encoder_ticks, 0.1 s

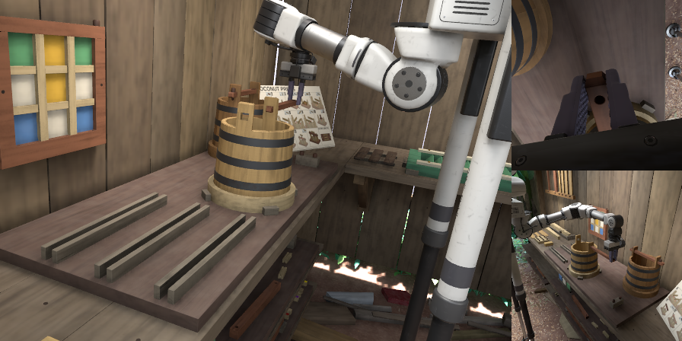R joints 14 106 94 81 74 89 -1, 582 -476 265, 1 1 -100, -100 5 -1, 19. Torso joints 688. Base. Camera 277 889 430, 28 -92 -29, -94 -32 10
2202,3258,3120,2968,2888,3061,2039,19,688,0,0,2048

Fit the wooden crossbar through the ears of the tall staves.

2153,3264,3111,3026,2884,3054,2031,1,688,0,0,2048
